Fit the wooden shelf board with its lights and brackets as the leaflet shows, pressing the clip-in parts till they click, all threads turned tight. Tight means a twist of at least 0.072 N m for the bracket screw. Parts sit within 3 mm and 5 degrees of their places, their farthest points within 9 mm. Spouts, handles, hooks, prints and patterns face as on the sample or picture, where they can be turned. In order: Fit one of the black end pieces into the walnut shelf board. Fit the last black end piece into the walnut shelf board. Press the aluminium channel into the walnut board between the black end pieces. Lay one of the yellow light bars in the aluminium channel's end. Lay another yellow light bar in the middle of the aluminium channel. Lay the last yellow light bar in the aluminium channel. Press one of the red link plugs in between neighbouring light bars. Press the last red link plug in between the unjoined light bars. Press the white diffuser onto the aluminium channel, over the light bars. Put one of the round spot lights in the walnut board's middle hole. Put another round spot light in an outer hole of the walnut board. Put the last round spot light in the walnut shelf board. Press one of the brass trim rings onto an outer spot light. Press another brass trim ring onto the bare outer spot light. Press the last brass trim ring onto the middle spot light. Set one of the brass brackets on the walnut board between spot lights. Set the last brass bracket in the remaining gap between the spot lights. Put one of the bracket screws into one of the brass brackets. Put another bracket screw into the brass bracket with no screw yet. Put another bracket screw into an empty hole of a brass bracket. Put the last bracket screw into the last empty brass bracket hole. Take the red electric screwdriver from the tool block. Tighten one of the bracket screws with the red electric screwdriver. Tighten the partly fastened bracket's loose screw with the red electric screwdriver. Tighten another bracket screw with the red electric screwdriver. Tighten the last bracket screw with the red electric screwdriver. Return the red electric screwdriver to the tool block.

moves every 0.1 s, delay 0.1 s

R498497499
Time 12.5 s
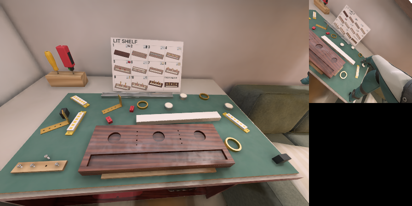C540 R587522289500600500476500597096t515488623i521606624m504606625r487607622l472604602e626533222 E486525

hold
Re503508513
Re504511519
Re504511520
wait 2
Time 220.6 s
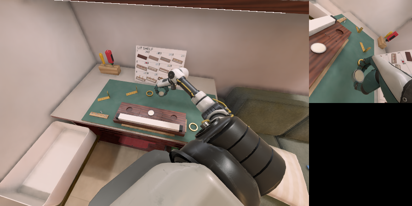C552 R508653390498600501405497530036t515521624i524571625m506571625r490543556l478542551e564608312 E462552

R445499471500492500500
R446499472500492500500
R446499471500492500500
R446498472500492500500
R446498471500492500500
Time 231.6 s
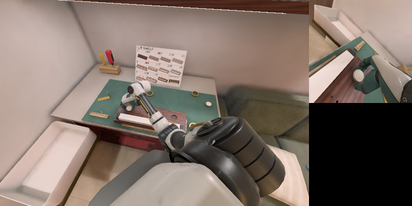C552 R455661363496600500400496503036t515520624i524571625m507571625r490543556l478542551e519625297 E462552

Rt502511498
hold
R499499498
hold
hold
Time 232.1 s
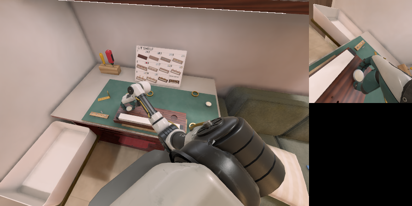C552 R455661364496600500400496504036t516520624i524571625m507571625r490543556l478542551e519625296 E462552

R500499499t501508499i499495499m499496499
Rt500503500i500498500m500499500
Rt500499500i500501500m500501500
Rt500497500i500503500m501503500
Rt500495500i500505500m500505500
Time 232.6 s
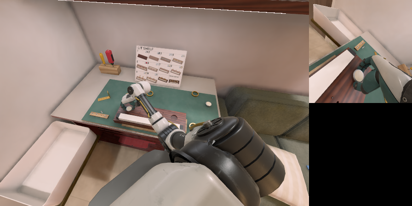C552 R455661364496600500400496504039t516519624i524573626m507573626r490543556l478542551e519625297 E462552

Rt500493500i500507500m500507500r500498504l500498504
Rt499493500r500499503l500499503
Rt499494500i500503500r500498506l501498506
Rt499495500l500500503
Rt499497500r500500504l500500503
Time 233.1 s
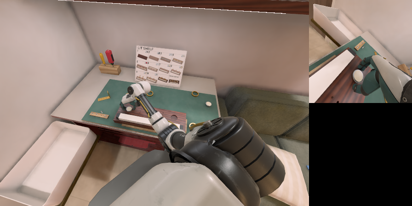C552 R455661364496600500400496504052t515512624i524579626m507580626r490541561l478540556e519625297 E462552

Rr500500502l500500502
Rr500500502
Rt499499500r500500502
Rr500500502l501500501
Rt499500500
Rr500499501
R500491499t499501500l500499501
R500477499
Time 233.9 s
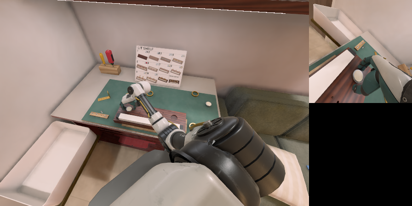C552 R455661364496600500400496504053t515512624i524580626m507580626r490540566l479539559e519625297 E462552

R499464499t500499500i500502500m500502500
R499459499t501500500
R499467499
R500480499
hold
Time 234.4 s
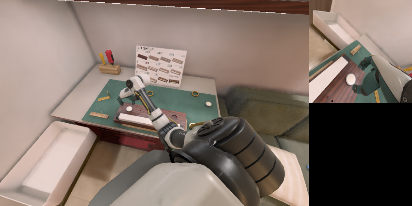C552 R455647364496600500400496504055t515512624i524581626m507581626r490540566l478539560e518623300 E462552

hold
hold
B500500497
B500500487
B500500472
B500500458
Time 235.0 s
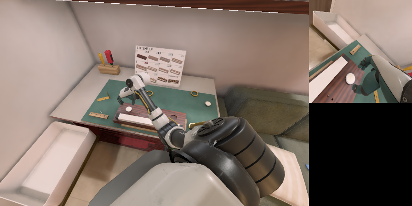C552 R455646364496600500400496504055t515512624i524581626m507581626r490540566l478539560e518623300 E462552

B500500446
B499500436
B499500428
B500500425
B500500425
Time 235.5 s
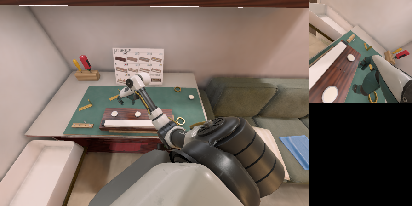C552 R455646364496600500400496504055t515512624i524581626m507581626r490540566l479539560e520623299 E462552

B500500428
B499500434
B499500442
B500500453
B500500467
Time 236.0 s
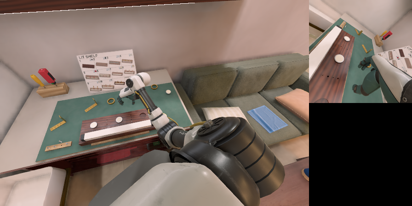C552 R455646364496600500400496504055t515512624i524581626m507581626r490540566l479539560e519623299 E462552

R499499499 B500500481
hold
hold
hold
hold
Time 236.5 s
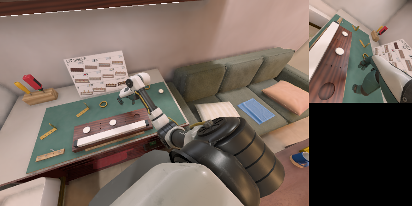C552 R455646364496600500400496504055t515512624i524581626m507581626r490540566l479539560e518623300 E462552

hold
R510500507500504500500
R521501517500509500500
R535503528500514499500
R543504535499518499500
R548505539499520499500
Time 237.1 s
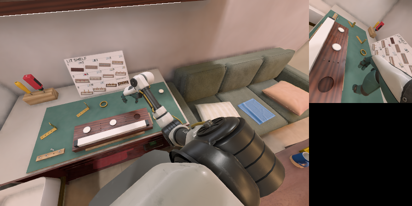C552 R464648371497600500401497517055t515512624i524581626m507581626r490540566l479539560e529622304 E462552

R548505539500520500500
R547505539501520499500
R547505539500520499500
R547504539500520499500
R547504539500520499500
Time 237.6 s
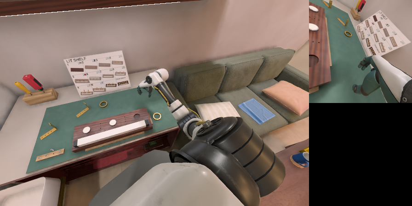C552 R487651391498600500413498549055t515512624i524581626m507581626r490540566l479539560e546616311 E462552

R547505539501520499500
R546505539501520499500
R543507535501518499500
R536510529500515499500
R523513519501510499500
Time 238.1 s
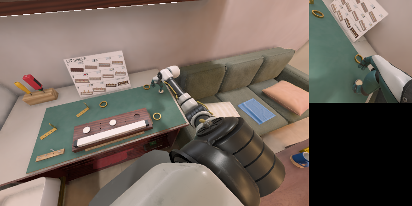C552 R507654408499600500430499572055t515512624i524581626m507581626r490540566l479539560e551611316 E462552

R511513509
R503509502501502500500
hold
hold
hold
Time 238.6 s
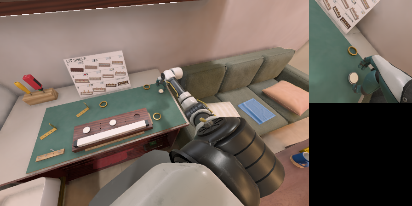C552 R514659414499600501438499578055t515512624i524581626m507581626r490540566l479539560e550610318 E462552

R499498498
hold
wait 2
R499505498
R499512498
R499518498
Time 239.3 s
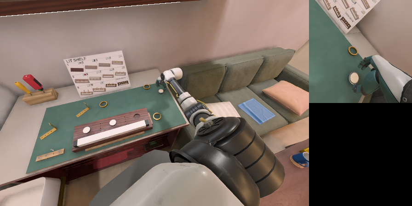C552 R513661413499600501438499578055t515512624i524581626m507581626r490540566l479539560e549610317 E462552

R499517499t500505500i500495500m500495500
R499513498
R500507499t500505500i500495500m500494500
R500502499t500504500i500494500m500494500
Rt500504500i500494500m500494500
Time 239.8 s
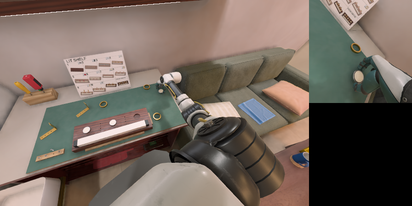C552 R513668413499600501438499578044t515517624i524576626m507576626r490540566l479539560e546611317 E462552

R500498498t500504500i500494500m500494500
R500498498t500499500i500494500m500499500
Ri500493500
Rt500505499i499498499m499497499r500500499l500500499
Rt501512498i499498498m499495498r500500497l501501498
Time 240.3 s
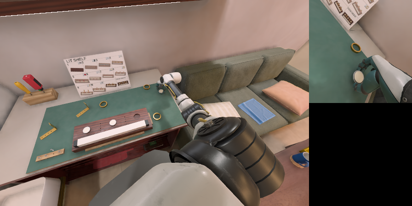C552 R513668413499600501438499578038t515517624i524568626m507571626r490540566l478539560e546611317 E462552

Rt501510499i499499499m500496499l501500497
Rt501509499i500497499r500500497l501500497
Rm500496499r500500497
Rm500495499r500500497l501500497
R500496499t500509499i499496500r500500497
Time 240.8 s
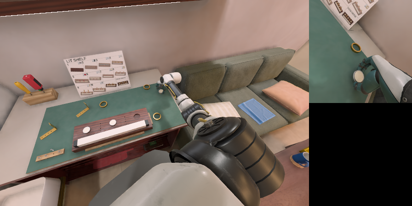C552 R513668413499600501438499578036t516519624i524570625m506571625r490540562l479539556e546611317 E462552

R500493499r500500497l500501498
R500485499500500499500i499495499r500501497l500501498
R499475498t500510498m500495498
R494466490500496500500l500501498
R485462477500490500500t500511498m500494498r499501499
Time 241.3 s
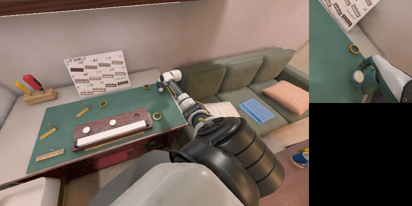C552 R513661413500600501437499577036t515519624i524569625m506570625r491540558l479540552e549610317 E462552

R476469463500484500500t500512498i499495499r499501499
R469481453499479500500l500501499
R466493448499476500500r500501499
R464497447499475500500t501512498
R463499447499476501500
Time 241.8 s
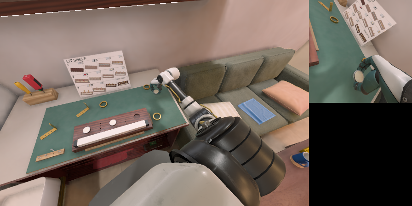C552 R501653395500600501417500556036t515519624i524569625m507570625r490542556l478542551e555613312 E462552

R464499447499476501500r500502499
R464499446499476501500
R464498447500476500500
R464499447500476500500
R464499447499475500500
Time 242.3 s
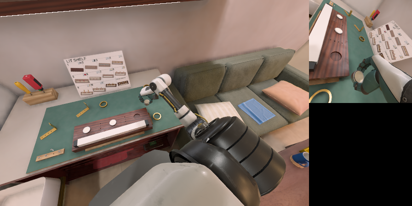C552 R482653367500600501401500516036t515519624i524569625m507570625r490543556l478542551e548622301 E462552

R466501450499477500500
R469503456499479500500
R477508467500485500500
R486511480500491500500
R495511490500496500500
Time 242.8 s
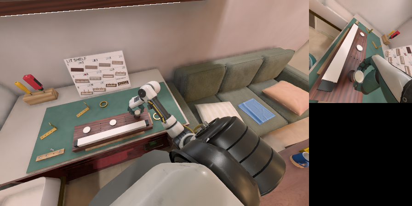C552 R470656349500600500401500486036t515519624i524569625m507570625r490543556l478542551e535628291 E462552

R499506497
hold
hold
R499498499
hold
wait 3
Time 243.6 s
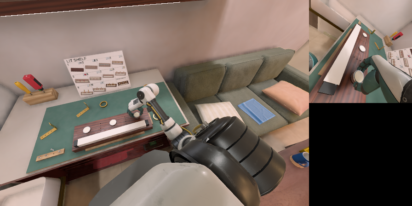C552 R470658349500600500401500485036t515519624i524569625m507570625r490543556l478542551e534629290 E462552

hold
hold
R500499500
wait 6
R499500499
R499502499501500501500
R499504499501500502500
R499504498
R499505498
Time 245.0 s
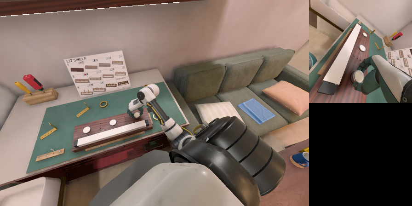C552 R470659349498600501401498485036t515519624i524569625m507570625r490543556l478542551e535629290 E462552

R499505499
hold
R500501499
hold
hold
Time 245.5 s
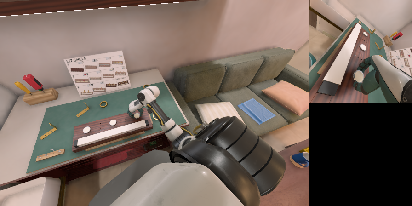C552 R470661349498600501401498485036t515519624i524569625m507570625r490543556l478542551e535629289 E462552

hold
Rt500509499i500496500m499495499
Rt500503500i500499500m500498500
Rt500499500i500501500m500501500
Rt500497500i500503500m501503500
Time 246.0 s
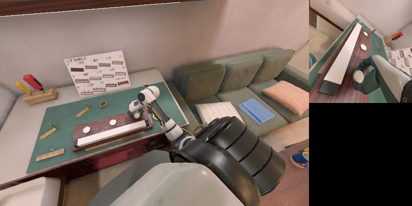C552 R470661349498600501401498485038t515518625i524570626m506571626r490543556l478542551e535629289 E462552

Rt500495500i500505500m500505500
Rt500494500i500509500m500508500r500498504l500498504
Rt500498500l500499503
Ri500504500r500498507l501498506
R500497499t500497500i500505500m500505500r500499504
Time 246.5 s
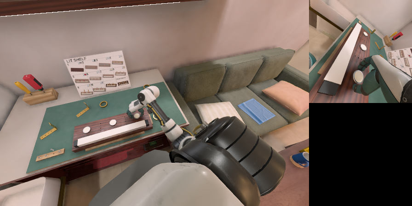C552 R470661349498600501401498485051t515513624i524579626m507580626r490541560l478540555e535629289 E462552

R502487500500502500500t500492500i500509500m500509500r500500504l500500503
R507477500500507500500r500500502l500500502
R518477502500516500500r500500502l500500502
R529485503499525499500
R536493504499530499500r500499501
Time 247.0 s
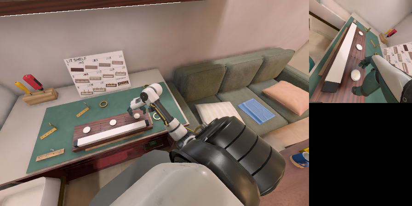C552 R476654350498600501400498504068t515506624i524588626m507588626r490541565l479539559e544628288 E462552

R536496505499531499500r500499501
R536498505500531500500
R535499505500532500500
R535499504500532499500
R534500505499531499500
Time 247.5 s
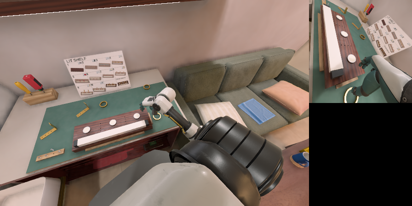C552 R492654352499600500413499549068t515505624i524588626m507589626r490540566l479539559e562625284 E462552

R531507505499528499500
R527514504500524499500
R516518502500515499500
R506517500
R500511500
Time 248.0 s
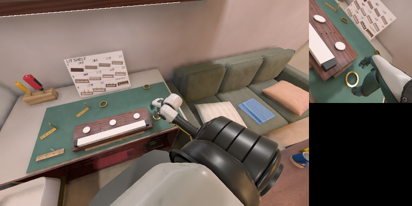C552 R504660354500600500437500578068t515505624i524588626m507589626r490540566l479539559e572622276 E462552

hold
hold
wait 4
R498499500
hold
hold
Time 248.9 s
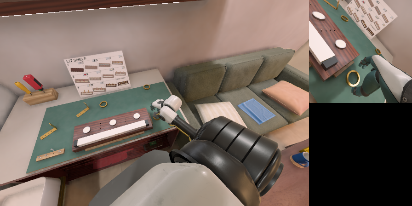C552 R504661354500600500437500578068t515505624i524588626m507589626r490540566l479539559e571622275 E462552

hold
R498506500500501500500
R498513499
R498519499
R499519499t500505500i500497500m500495500
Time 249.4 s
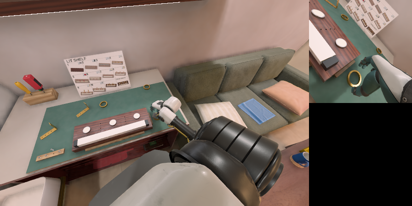C552 R504666354500600500438500578068t515505624i524588626m507589626r490540566l479539559e569624273 E462552

R499514499
R499508499t500505500i500497500m500495500
Rt500504500i500497500m500495500
R499501500t500504500i500497500m500494500
Rt500504500i500496500m500494500
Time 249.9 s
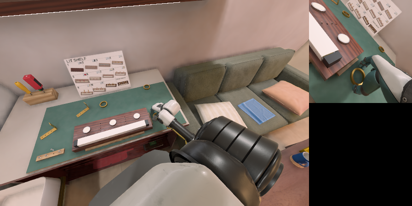C552 R504670354500600500438500578057t515511624i524584626m506581626r490540566l479539559e567625272 E462552

Rt500499500i500496500m500499500
Ri500496500
Ri500495500m500500499
Ri500494500
Rt500502500i500499500m500498500
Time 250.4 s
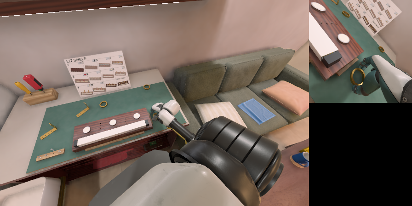C552 R504670354500600500438500578054t515510624i524578626m506580625r490540566l479539559e567625272 E462552

Rt500508499i500499499m500496499r500500499l500500499
Rt501513499i499497499m500495499r500500497l501500497
Rt501513499i499495499m500495499
R499497499t501512499i499493499m500493499r500500497l501501497
R500494499r500500497
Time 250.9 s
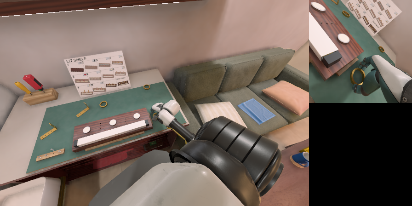C552 R504670354500600500438500578051t515512624i524578625m506578625r490540563l479539557e567625272 E462552

R500487499r500500497l500500498
R499478500r500500497l500500498
R499465500
R499455500r500501497l500501498
R499452500
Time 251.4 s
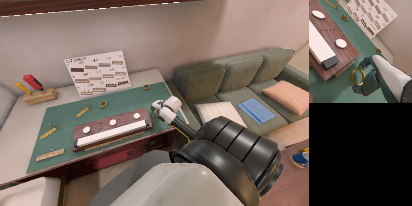C552 R504660354500600500438500578051t515512624i524578625m506578625r491540559l479540553e570623274 E462552

R498458500
R498471499r499501499l500501499
R498485499
hold
Rt500512499r500502499l500500499
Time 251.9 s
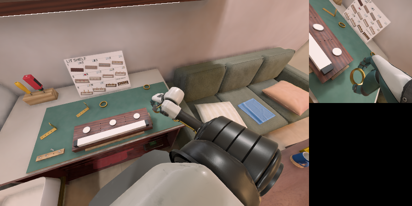C552 R504646354500600500438500578051t515512624i524578625m506578625r490541557l478542552e578616284 E462552

R499499500
hold
hold
B501500501
B505497511
B512493528
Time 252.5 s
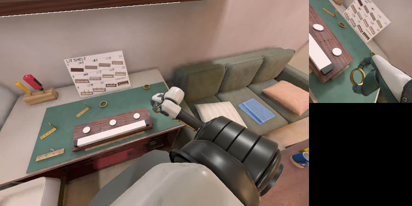C552 R504646354500600500438500578051t515512624i524578625m506578625r490543556l478542551e578616284 E462552

B519489545
B524487552
B523487550
B517490538
B508495519
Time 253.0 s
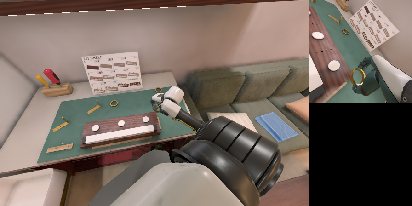C552 R504646354500600499438501578051t515512624i524578625m506578625r490543556l478542551e578616283 E462552

hold
hold
hold
hold
R498501504500500500500
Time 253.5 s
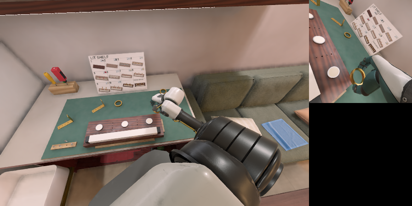C552 R504646354500600500438500578051t515512624i524578625m506578625r490543556l478542551e578616285 E462552

hold
hold
hold
hold
R493501493500493500500
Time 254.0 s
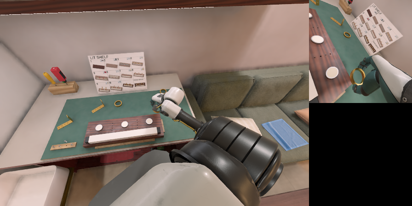C552 R504646354500600500438500578051t515512624i524578625m506578625r490543556l478542551e578616283 E462552

R486505486500486500500
R478509477500477500500
R474511471500473500500
R473513470500472500500
R476515474500475500500
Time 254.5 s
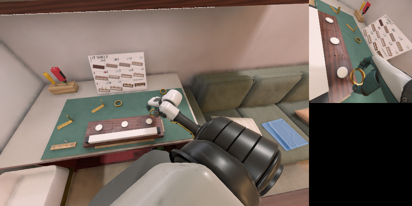C552 R496650345500600500417500556051t515512624i524578625m506578625r490543556l478542551e570623277 E462552

R484517483500482500500
R492517491500491500500
R497511497500497500500
hold
hold
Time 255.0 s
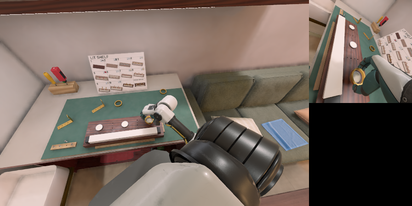C552 R491657339500600500407500537051t515512624i524578625m506578625r490543556l478542551e564626273 E462552

hold
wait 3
R498500499
R498502500502500498500
R498504500
R498505500
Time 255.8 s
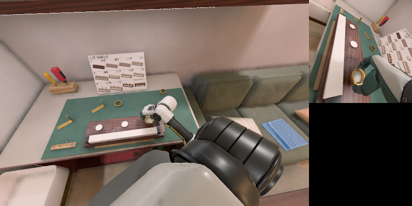C552 R491658339502600502407501537051t515512624i524578625m506578625r490543556l478542551e561627271 E462552

R498505500
R499505500
R499504500
hold
hold
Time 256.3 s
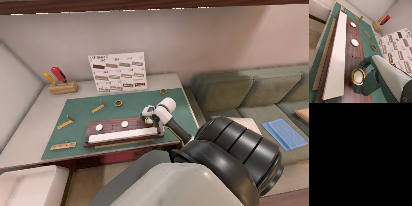C552 R491661339502600502407501537051t515512624i524578625m506578625r490543556l478542551e560628270 E462552

hold
Rt500510499i500496500m500495499
Rt500503500i500499500m500498500
Rt500499500i500501500m500501500
Rt500497500i500503500m500503500
Rt500495500i500505500m500505500
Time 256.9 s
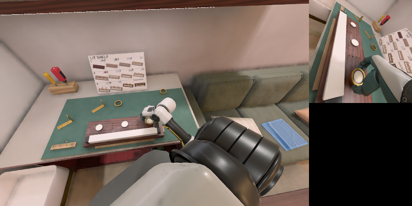C552 R491661339502600502407501537055t515510624i524579625m506579625r490543556l478542551e560628270 E462552

Rt500495500i500506500m500507500r500498504l500499504
Rt500498500i500505500r500499504l500499503
Rt500501500r500498507l501498506
Rl500500503
R499496499r500500503l500500503
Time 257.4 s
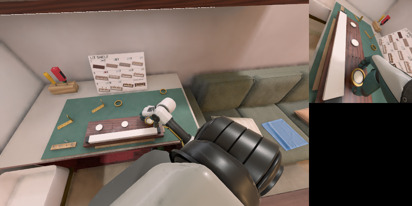C552 R491661339502600502407501537064t515507624i524586625m507586625r490540563l478540556e560628270 E462552

R500492499t500506500i500494500m500494500r500500503l501499503
R501489500499500501500t500512500i500488500m500488500l501499503
R502490500498499502500t500512500i500488500m500488500
R501493500t500502500i500499500m500499500
Rt501506499i499497499m500497499r500500499l500500499
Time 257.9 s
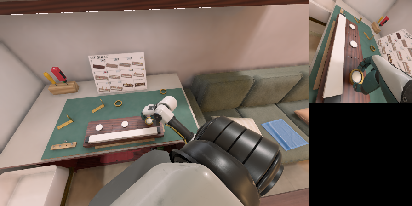C552 R492657339500600500407500537042t515518624i524575625m507575626r490540566l479539560e565626273 E462552

Rt500503500i500497500m500497500r500500501l501500500
R498499500l501500500
R498500500t500502500i500499500m500498500r500499500
R499501500t500499500r500499500
R499503500t500501500r500500499
